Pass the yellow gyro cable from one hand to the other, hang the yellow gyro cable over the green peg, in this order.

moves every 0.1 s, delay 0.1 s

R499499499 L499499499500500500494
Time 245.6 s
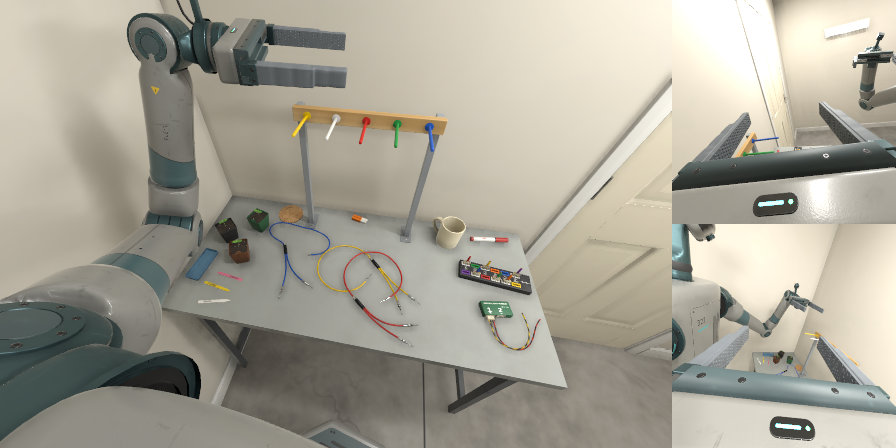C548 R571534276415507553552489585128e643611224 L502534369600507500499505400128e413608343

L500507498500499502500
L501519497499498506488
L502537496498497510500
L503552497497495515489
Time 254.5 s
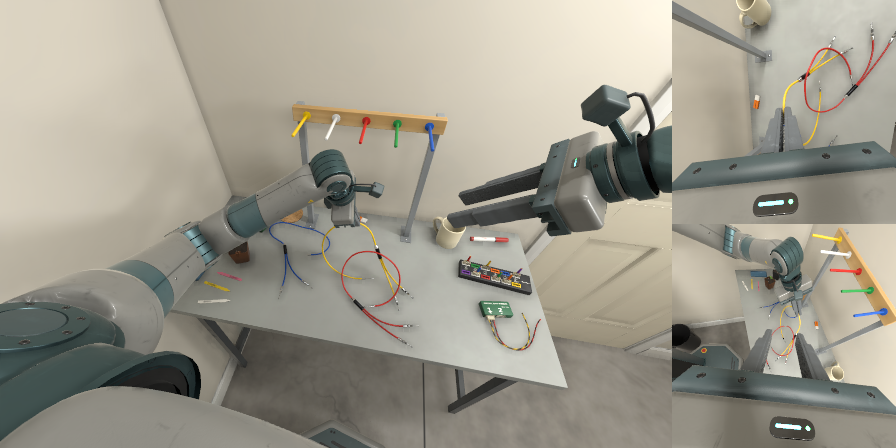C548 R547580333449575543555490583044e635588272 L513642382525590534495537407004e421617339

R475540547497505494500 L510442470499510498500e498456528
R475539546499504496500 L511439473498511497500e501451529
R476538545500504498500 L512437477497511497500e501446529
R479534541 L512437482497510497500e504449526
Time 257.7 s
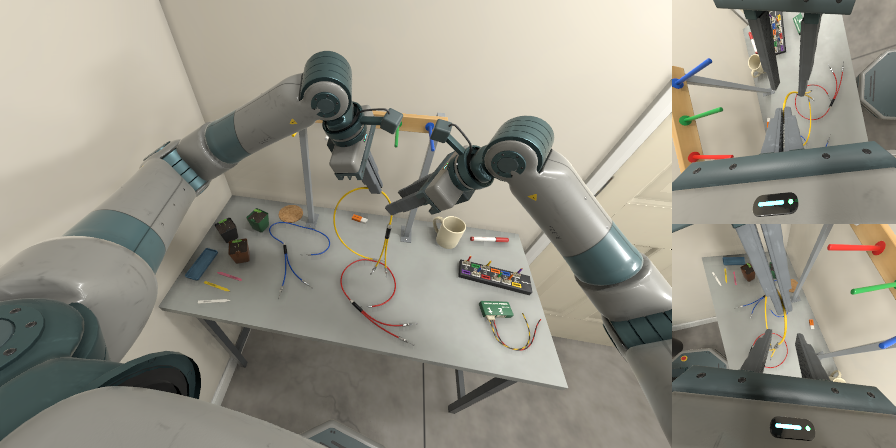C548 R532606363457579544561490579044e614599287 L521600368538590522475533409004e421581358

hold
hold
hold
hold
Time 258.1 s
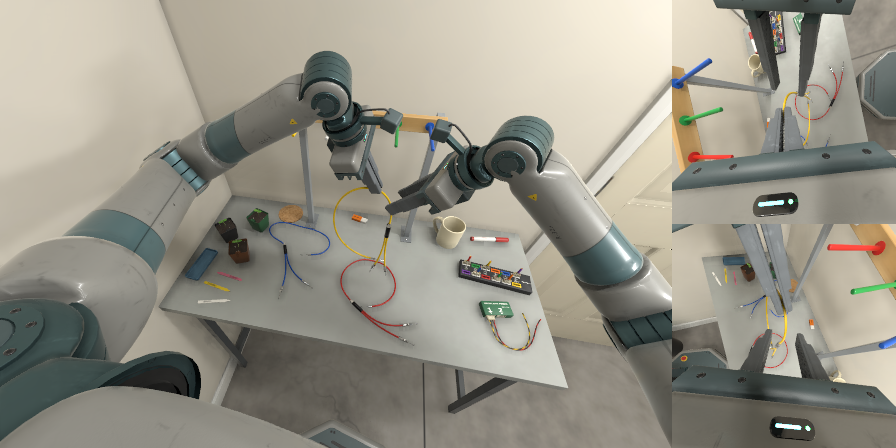C548 R532606363457579544561490579044e614599287 L521600368538590522475533409004e421581358

hold
hold
hold
hold
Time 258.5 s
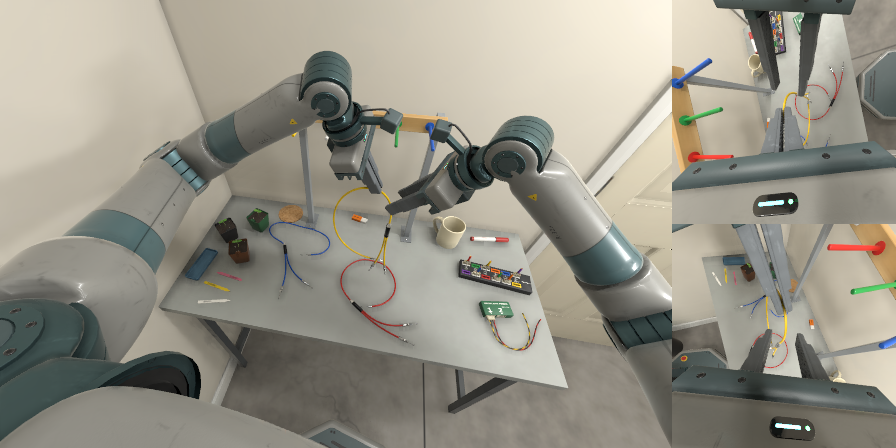C548 R532606363457579544561490579044e614599287 L521600368538590522475533409004e421581358

hold
hold
R498503500499497499496
R496507503497495498491
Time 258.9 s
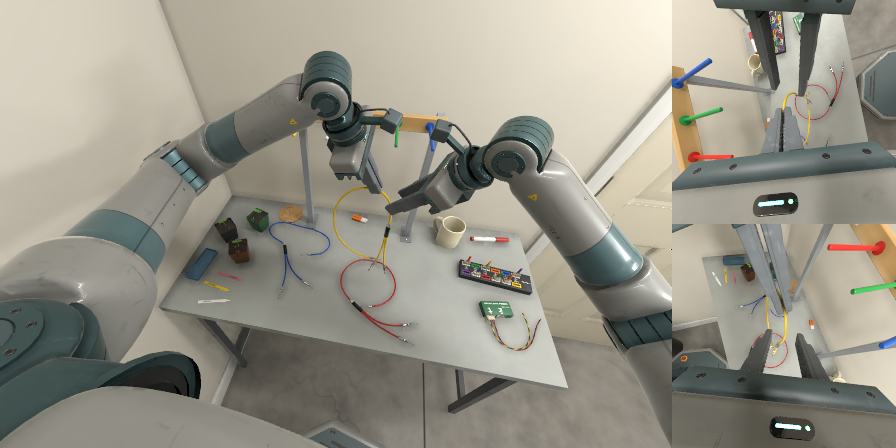C548 R532606363457579544561490579044e614599287 L521600368538590522475533409004e421581358

R494512506496492497500
R493514508495491497497
R493512507495492497500
R495510505496494497500
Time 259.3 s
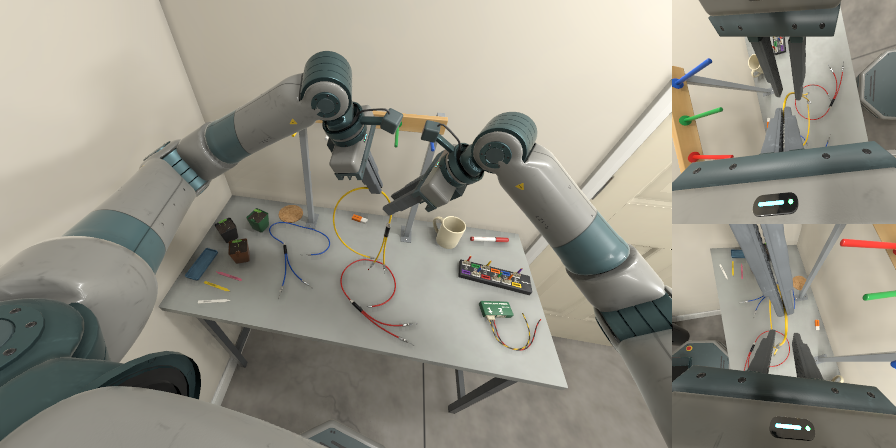C548 R530610366456582536553492584032e612597289 L521600368538590522475533409004e421581358

hold
hold
hold
R501499498500500500468
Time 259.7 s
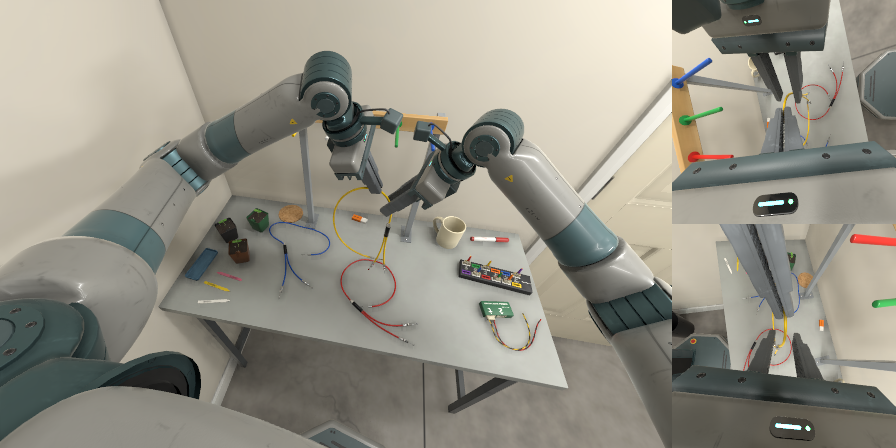C548 R529612367456584531549493587032e610596292 L521600368538590522475533409004e422581357

hold
hold
hold
hold
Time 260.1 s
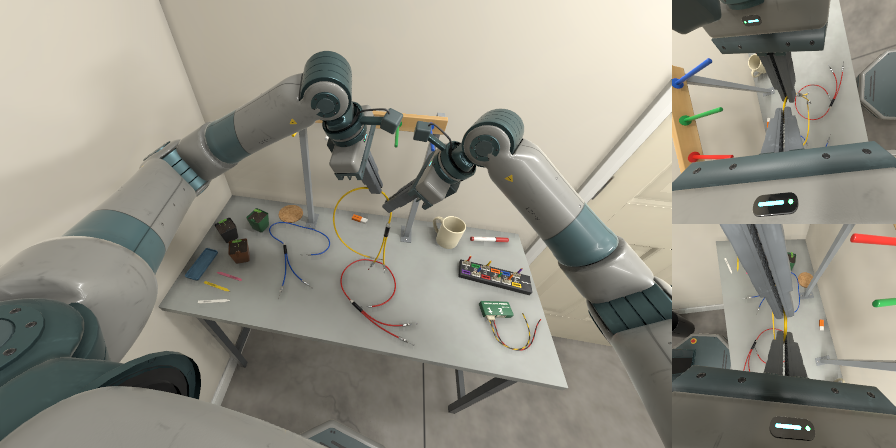C548 R529612367456584531549494587005e609596292 L521600368538590522475533409004e421581358

hold
L500499498500500500526
hold
hold
hold
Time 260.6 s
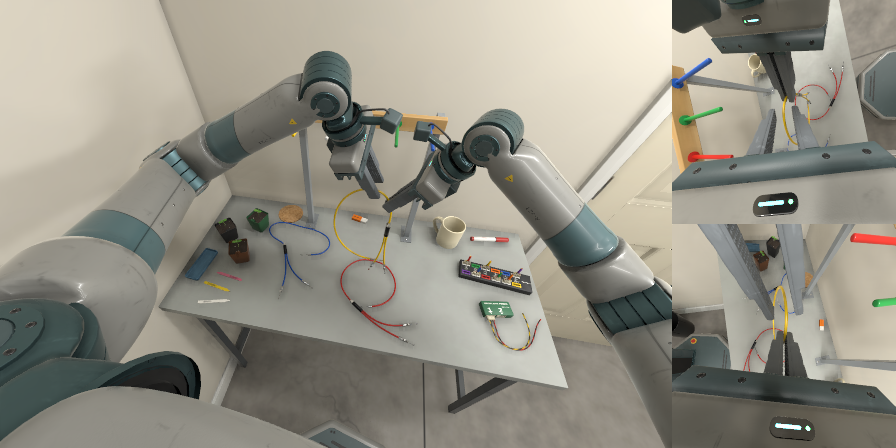C548 R529612367456584531550494587005e609596292 L521600368539590522475533409030e421581358

R500498499500500499500 L497498495
R501496501500501496500 L491497489500500501500
R502492502500502492500 L483497482500500502500e487491499
R504489504500503488500 L476499477500499504500e480484499
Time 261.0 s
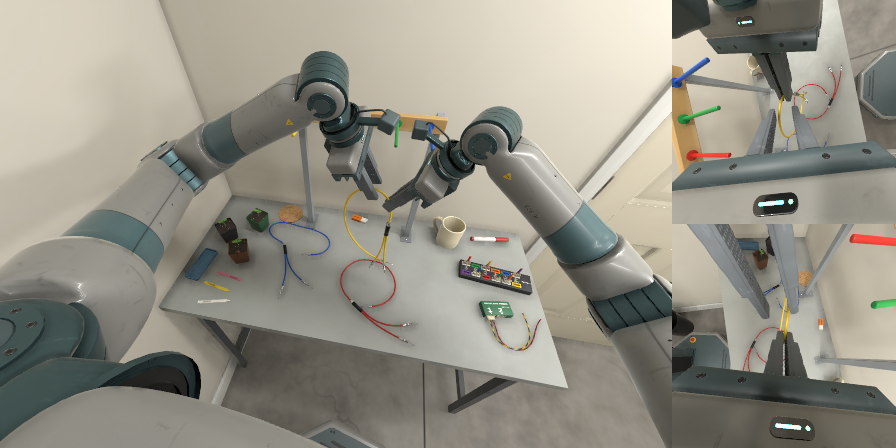C548 R529612367459586531550492586005e609595292 L519600366538590522475533409030e420581357

R505484506499504485500 L471503476500499505500e477483498
R506479508499504482500 L469506477500499506500
R508471509500504481500e485452526 L465513478499499507500e475492494
R510461509502503482500e492438522 L461519480499499508500e471489492
